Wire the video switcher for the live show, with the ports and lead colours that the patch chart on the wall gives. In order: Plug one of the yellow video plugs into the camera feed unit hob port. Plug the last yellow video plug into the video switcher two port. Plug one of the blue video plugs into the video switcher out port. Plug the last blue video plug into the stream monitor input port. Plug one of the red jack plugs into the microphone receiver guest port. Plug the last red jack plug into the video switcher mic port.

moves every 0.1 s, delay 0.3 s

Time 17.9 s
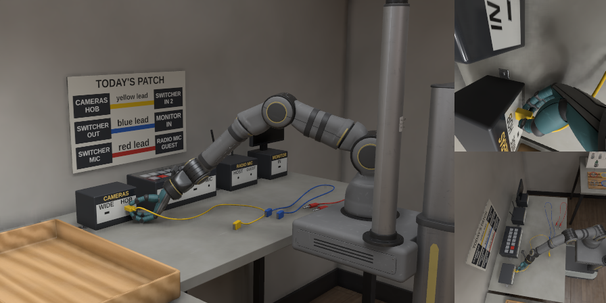C511 R428612636400501494501600497016t512527604i519555606m506556605e533538613

R522497502t500498500i500502500m500501500
R532494503501499500500t500498500
R539491504504497500500t500498500
R545485504512492500500e519465493
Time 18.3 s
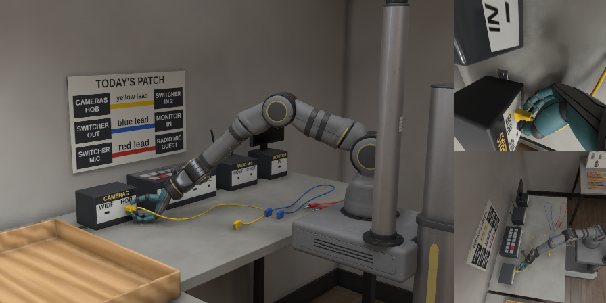C511 R429612636400501494501600497019t513524604i520555605m505556605e533537613

R549478504519487500500
R549472504526483500500
R547470504530481500500
R544472504532479500500
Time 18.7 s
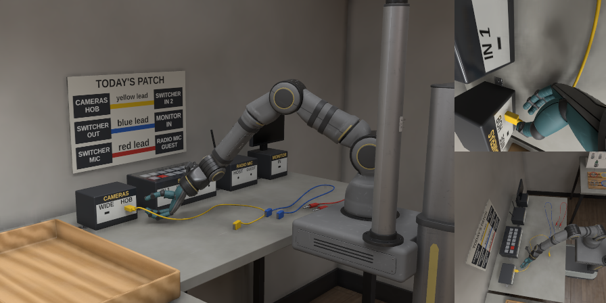C511 R441609636401502489501600504023t512522604i520557605m505557605e538528613

R542475503532478501500
R540478502532476501500
R539481502532476501500
R538484501532475502500
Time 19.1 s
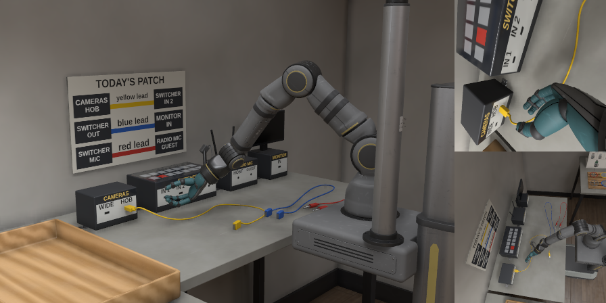C511 R456600637405508471497594535023t512522604i520557605m505557605e545517609

R537487500532475502500
R538491499531474502500
R538494499530473502500
R538497499530472503500
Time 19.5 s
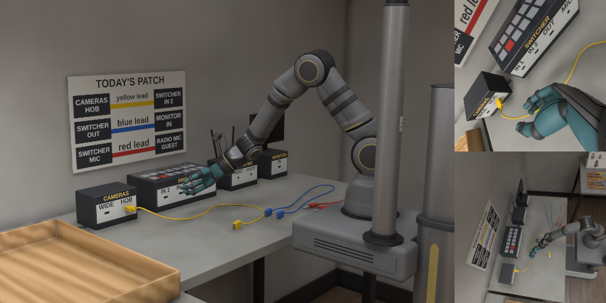C511 R468595636415521452483576563023t512522604i520557605m505557605e553509606

R538499499529472503500
R539501498529472503500
R539503496528471503500
R540505495528471503500
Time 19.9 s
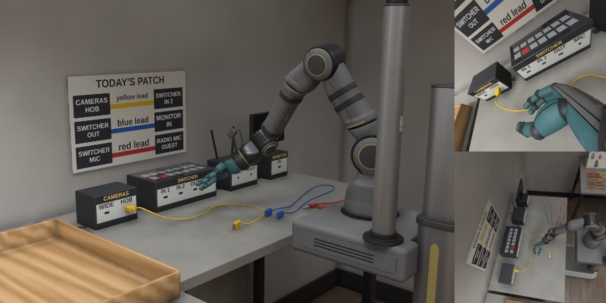C511 R481594635430538439462552577023t512522604i520557605m505557605e559506605

R539508494527470503500
R538511493527470504500
R536516491526471504500
R530525489523474503500
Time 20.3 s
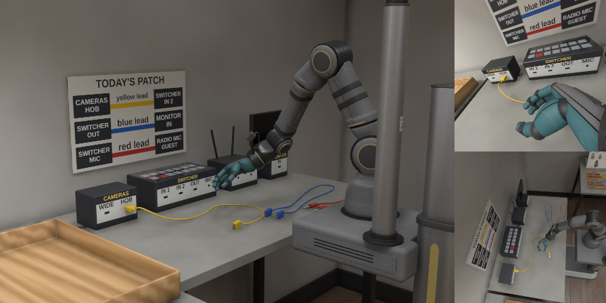C511 R493595634448556435437526573023t512522604i520557605m505557605e563504605

R522532488520478502500
R512535489513485502500
R504533490508491501500
R501523494
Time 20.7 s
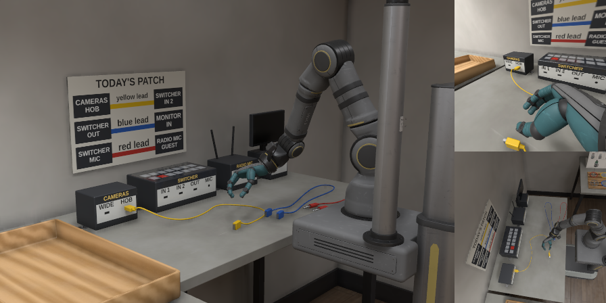C511 R505601631465572440417506555023t512522604i520557605m505557605e564503607

R500513497
R500505499500500500500
hold
hold
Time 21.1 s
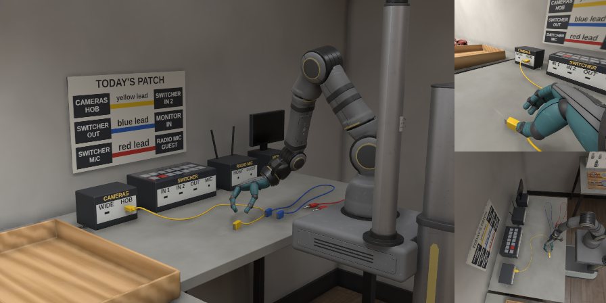C511 R507611628470577443412500547023t512522604i520557605m505557605e558507610

hold
R498506498500501500500
R497512496500502500500e488508500
R495517494
R496517493
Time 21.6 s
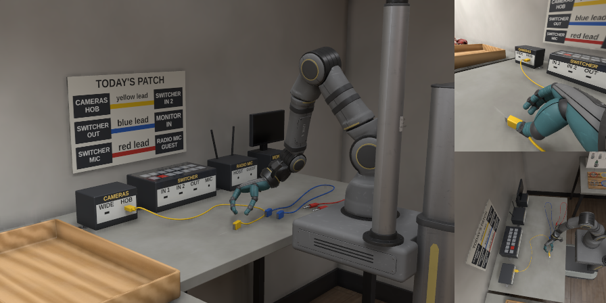C511 R507612627470577443412500547023t512522604i520557605m505557605e557508611

R496516493500501500500
R497514493
R497510495
hold
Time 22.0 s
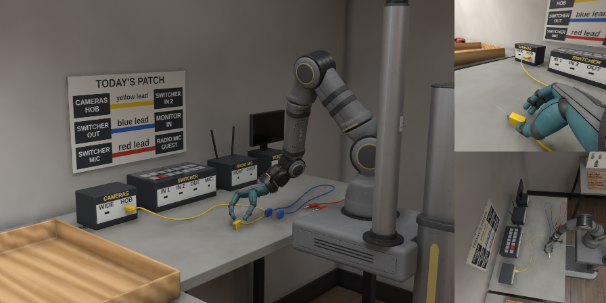C511 R505616626469577444412500548023t512522604i520557605m505557605e553511611

hold
Rt500503500i500498500m500497500
Rt500505500i500496500m500496500
Rt500505500i500496500m500495500
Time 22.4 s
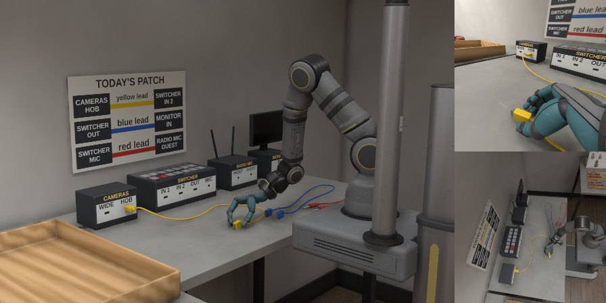C511 R504620624469577444413500549023t512522604i520557605m505557605e550513611

Rt500504500i500495500m500495500
Rt500504500i500495500m500495500
Rt500504500i500495500m500495500
Rt500504500i500495500m500495500
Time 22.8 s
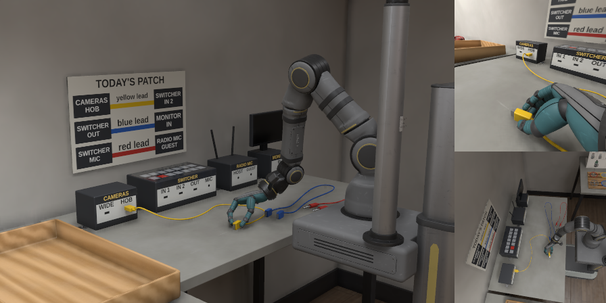C511 R504620624469577444413500549015t513526604i520553605m506553605e550513611

Rt500501500i500499500m499500500
Rt501508497i499497498m499497498
Rt502516494i498493497m499494497
Rt502520492i498491496m499491496
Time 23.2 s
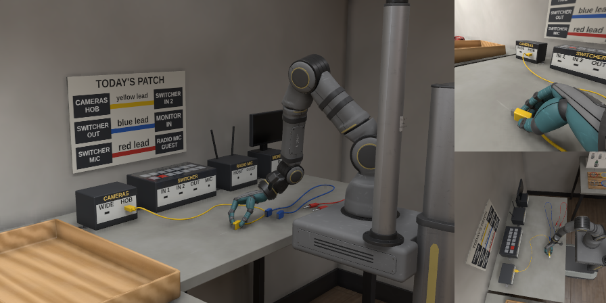C511 R504620624469577444413500549009t513528605i520549606m506549606e550513611

R501500501t502518493
Ri498490496
hold
hold
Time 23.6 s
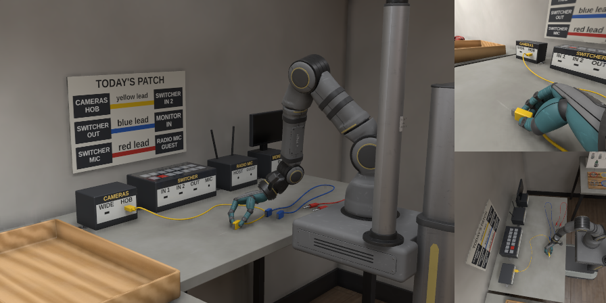C511 R504620624469577444413500549007t513530604i520550605m505549605e550513611

R500489501
R500478501499501500500
R498465504493504500500t501515494i499492497m500493497
R496459507486507499500t501512496i500493498m500495498
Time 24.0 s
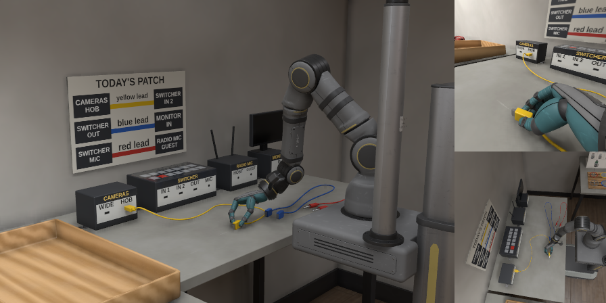C511 R504620624469577444413500549007t513530604i519549605m505549605e550513611

R493460512479511498500
R490465516474515497500
R487471519471518495500t501514495i498492497m500493497
R486476520469520493500t501516494i498492497m500492496
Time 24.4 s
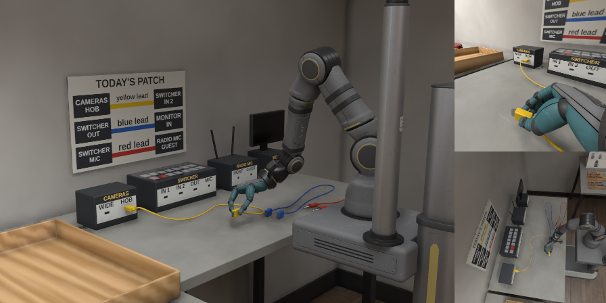C511 R503609625466572439415505552007t513530604i520549605m505549605e557508609

R485481521469522492500t502518493i498491497
R484485522470523491500
R484488522471523490500m499492496
R484491522472524489500
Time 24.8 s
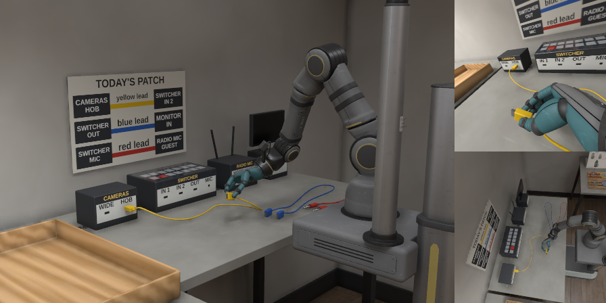C511 R499600630457553427427527563007t512530604i520549605m506549605e561506609

R484494522472525488500
R483498522472526487500
R483502523472526488500
R483506523472527488500
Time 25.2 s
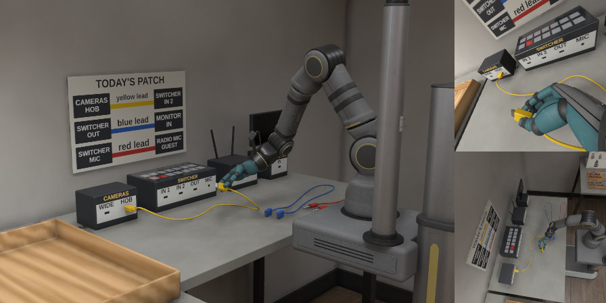C511 R494595637443535426448554566007t512530604i520549605m506549605e560507610

R484510524471528490500e484513505
R484514524471529491500
R483520526471530493500
R482524527471530495500
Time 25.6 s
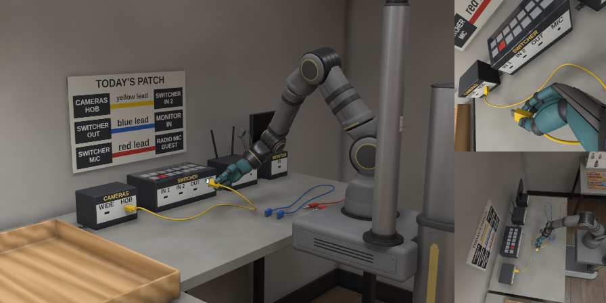C511 R488596644427522435474579556007t512530604i520549605m506549605e557508611

R481529529470531497500
R479532531471531499500
R476531533474529501500
R472528535477525502500
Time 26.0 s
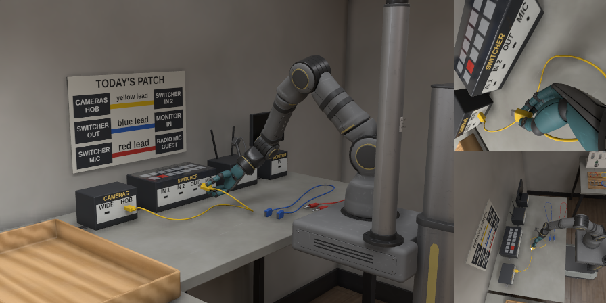C511 R482602653411510456495594533007t512530604i520549605m506549605e552514614

R472519533484518502500
R474511529490511501500
R482505520
hold
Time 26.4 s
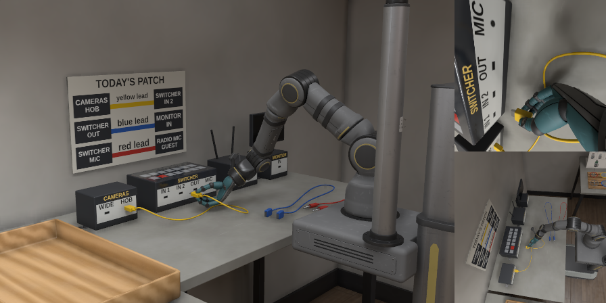C511 R473611665401500485500600504007t512530604i520549605m506549605e545526623

hold
Rt501512496i499494498m499494498
hold
hold
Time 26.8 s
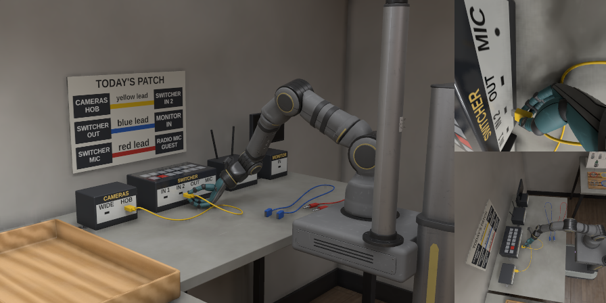C511 R468613670401499490500600500007t512530604i520549605m506549605e543531625

R498498502500500498500m500494497
R497497503499500496500
R496497504499500495500
R496498505
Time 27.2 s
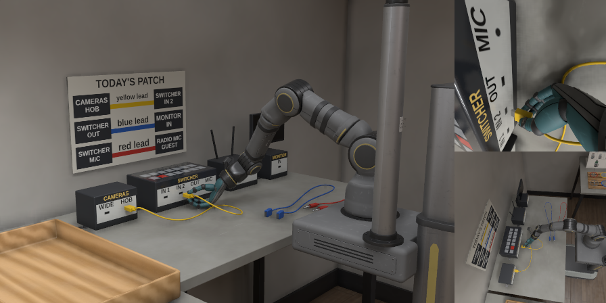C511 R468613670401500490500600500007t512529604i520549605m505549605e543531625

R496499505
R496499505
R496499505
R496499505
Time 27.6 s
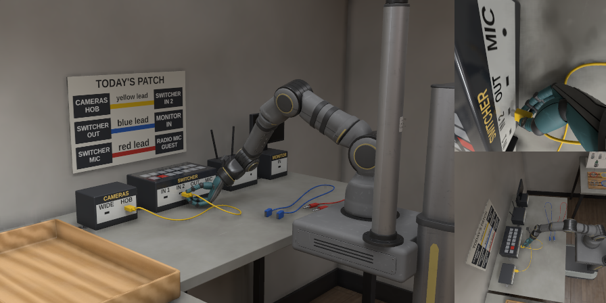C511 R467612672401504490504600499007t512529604i520549605m506549605e542531624

R497499504
Rt502514495i499492497m499493497
Rt503516494i498491496m499492496
R498499502t503518493m499491496
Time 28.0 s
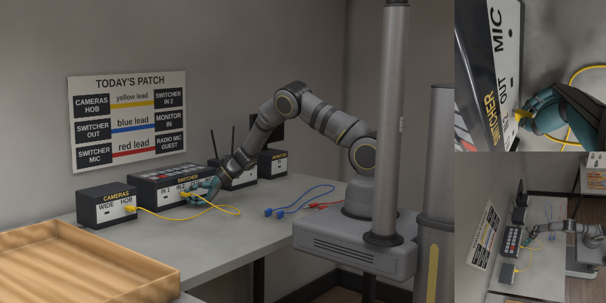C511 R466612673401504490504600499007t512529604i520549605m506549605e542532625

hold
Rt504518493
Rt504520492i499490496m500491496
R497499502t504521491i499489496m500490495
R496498503
